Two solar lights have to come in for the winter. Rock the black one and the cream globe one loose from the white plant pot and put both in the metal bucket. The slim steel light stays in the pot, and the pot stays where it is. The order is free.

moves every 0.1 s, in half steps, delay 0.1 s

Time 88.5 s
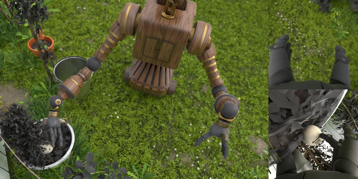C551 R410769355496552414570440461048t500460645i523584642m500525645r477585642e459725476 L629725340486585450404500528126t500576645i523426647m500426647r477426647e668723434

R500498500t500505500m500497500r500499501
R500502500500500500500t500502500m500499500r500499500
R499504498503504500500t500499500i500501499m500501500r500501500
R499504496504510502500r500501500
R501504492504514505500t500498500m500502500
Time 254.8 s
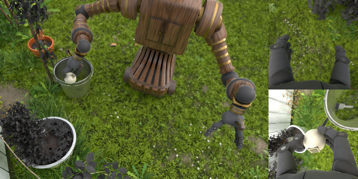C551 R425728455456589490554536576054t500466644i523520644m500537646r477542647e434670545 L629693340486585450404500528126t500576645i523426647m500426647r477426647e668690434

R505552580523514493500
R501558575520514493500
R498562572519514494500
R496566566518514493500t500524494
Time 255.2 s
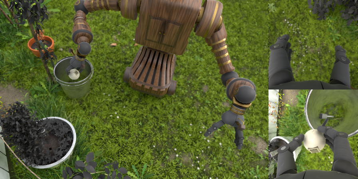C551 R425741472460591508563521574054t500466644i523520644m500537646r477542647e436670550 L629693340486585450404500528126t500576645i523426647m500426647r477426647e668690434

R494566558514512491500
R495554541508508494500
R495538525505506496500
R496518511
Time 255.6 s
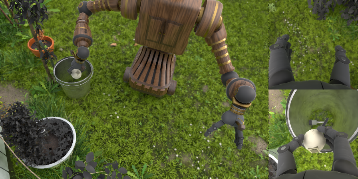C551 R424753482465592518569513571054t500465645i523520644m500537646r477542647e440675554 L629693340486585450404500528126t500576645i523426647m500426647r477426647e668690434

R500504503
hold
hold
hold
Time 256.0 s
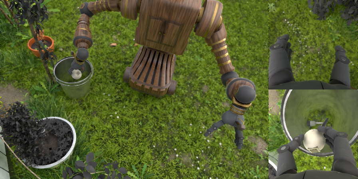C551 R424754482465592518570512571054t500465645i523520644m500537646r477542647e441675554 L629693340486585450404500528126t500576645i523426647m500426647r477426647e668690434

hold
hold
R500498497
hold
R500498500
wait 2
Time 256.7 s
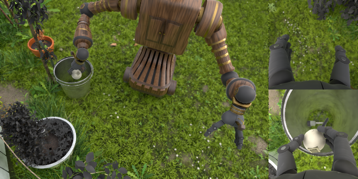C551 R424754482465592518570512571054t500465645i523520644m500537646r477542647e441676554 L629693340486585450404500528126t500576645i523426647m500426647r477426647e668690434

R498512504500500497500
R495526510499500496500
R490544516496500493500
R487558519495500491500
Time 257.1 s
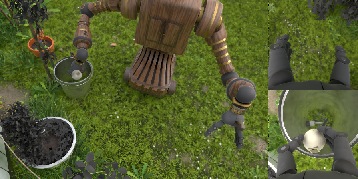C551 R423758483468593517570511571054t500465645i523520644m500537646r477542647e442676555 L629693340486585450404500528126t500576645i523426647m500426647r477426647e668690434

R487566522495500491500
R485568523494500490500
R487564522494500490500
R491560521495500491500
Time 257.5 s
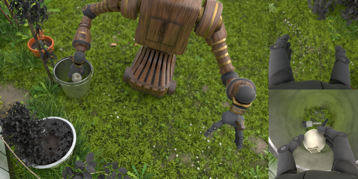C551 R420775489476596513571508570054t500465645i523520644m500537646r477542647e447681557 L629693340486585450404500528126t500576645i523426647m500426647r477426647e668690434

R494556518495502491500
R497554515494502490500
R496550514495500491500
R498544513496500493500
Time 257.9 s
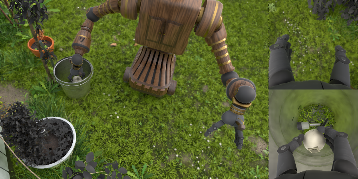C551 R419787492483598510572505569054t500465645i523520644m500537646r477542647e452687557 L629693340486585450404500528126t500576645i523426647m500426647r477426647e668690434

R498538510
R498532507499500498500
R500530506
R500528506
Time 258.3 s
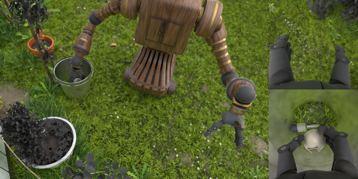C551 R419794494485599509572505569054t500465645i523520644m500537646r477542647e456692555 L629693340486585450404500528126t500576645i523426647m500426647r477426647e668690434

R500524500
R499522493
R498520488
R500520487
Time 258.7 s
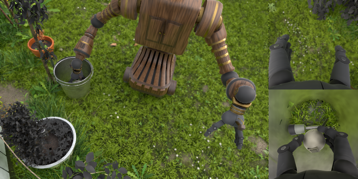C551 R419800493485599509572504569054t500465645i523520644m500537646r477541646e459696552 L629693340486585450404500528126t500576645i523426647m500426647r477426647e668690434

R498520488
R500518487t500527493i500498500m500482497r500474495
R500516487t500520492i500492499m500488499r500485498
R501516489t500512496i500491499m500491500r500492500
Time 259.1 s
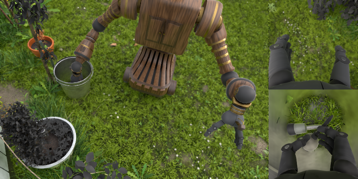C551 R418804491485599509572504569015t500487639i523519644m500519643r477518642e462700548 L629693340486585450404500528126t500576645i523426647m500426647r477426647e668690434

R502514493t500486507i500505503m500505504r500507505
hold
R500502497t500482507r500510504
Rr500504501
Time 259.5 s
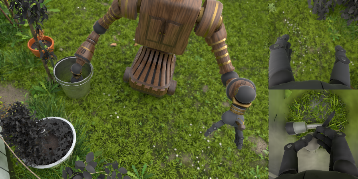C551 R419806489485599509572505569024t500479644i523521646m500521647r477522647e463702546 L629693340486585450404500528126t500576645i523426647m500426647r477426647e668690434

Rr500501500
hold
hold
R501492502t500499500i500501500m500502500
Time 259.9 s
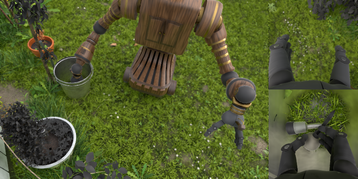C551 R419806489485599509572505569029t500476645i523523646m500523647r477524647e463702546 L629693340486585450404500528126t500576645i523426647m500426647r477426647e668690434

R501482502t500496500i500504500m500504500r500503500
R500468503m500504500
R500456503t500496500i500504500m500504500r500504500
R503444503503500503500t500493500i500507500m500507500r500507500
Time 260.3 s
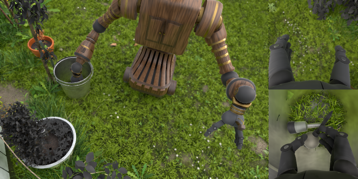C551 R419801490485598509572505569036t500473645i523526646m500526647r477526647e460698550 L629693340486585450404500528126t500576645i523426647m500426647r477426647e668690434

R501432502502500506500t500496500i500504500m500504500r500504500
R502420499504498507500t500489500i500511500m500511500r500511500
R505412496506498510500t500496500i500503500m500503500r500503500
R506408492508500512500t500489500i500510500m500510500r500510500
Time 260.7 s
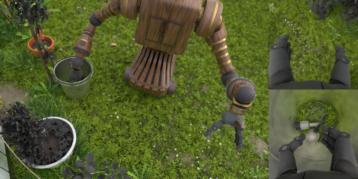C551 R419783490479597512571507570053t500465645i523534647m500535647r477535647e451687556 L629693340486585450404500528126t500576645i523426647m500426647r477426647e668690434

R507408486506500510500t500496500i500503500m500503500r500503500
R509410479506498513500t500490500i500510500m500510500r500510500
R512410474506498513500t500497500i500503500m500503500r500503500
R513410468505498512500t500491500i500509500m500508500r500508500
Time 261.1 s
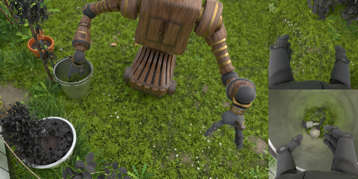C551 R421765486470594515570511571065t500458645i523540647m500541647r477541647e442675556 L629693340486585450404500528126t500576645i523426647m500426647r477426647e668690434

R510412463502496512500t500496500i500503500m500503500r500503500
R509416455495494510500t500489500i500510500m500510500r500510500
R509422445491490508500t500496500i500503500m500504500r500504500
R505428438488488508500t500489500i500511500m500511500r500511500
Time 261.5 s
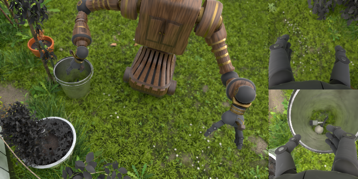C551 R423746477462592513566517573079t500451645i523548647m500548647r477548647e434667550 L629693340486585450404500528126t500576645i523426647m500426647r477426647e668690434

R503434432484486506500t500496500i500503500m500503500r500503500
R501440426481486506500t500488500i500511500m500511500r500511500
R497446422478488505500t500497499i500503499m500502499r500502499
R497452422475488505500t500489499i500509499m500509499r500509499
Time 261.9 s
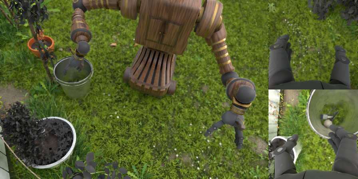C551 R424731461457590497557530577095t500443645i523556647m500556647r477556648e432666545 L629693340486585450404500528126t500576645i523426647m500426647r477426647e668690434

R496456424477488504500
R497466440481492503500t500494500i500506500
R498480460486496502500
R499490480
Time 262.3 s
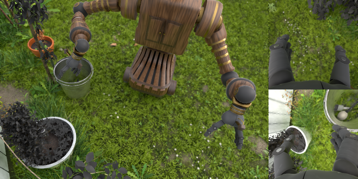C551 R423722445456587479551543574109t500436645i523563646m500562646r477562647e433672542 L629693340486585450404500528126t500576645i523426647m500426647r477426647e668690434

Rr500501500
hold
hold
hold
